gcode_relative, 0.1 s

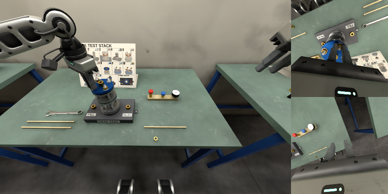R 401 -390 1125, 25 -5 -97, -20 -98 0, 29. L 437 224 1025, 0 0 -100, 54 84 0, 16. Base. Head 0 46. Camera 121 0 1282, 70 0 -72, 0 -100 0

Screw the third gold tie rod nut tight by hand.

T2 G91 G1 X0.0 Y0.0 Z0.0 A0.0 B0.0 C0.0 S31.4
